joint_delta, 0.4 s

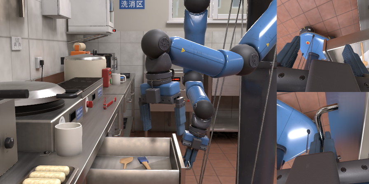R joints -45 -15 97 -14 -82 2, 296 -74 42, 17 -17 -97, 69 -68 24, 10. L joints -13 42 63 0 -112 25, 627 93 279, -12 3 -99, 20 -98 -5, 94. Torso joints 685. Camera 1223 635 493, -67 -72 -14, -73 68 0

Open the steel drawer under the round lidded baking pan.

R500500499500500500513 L500500501500500500500
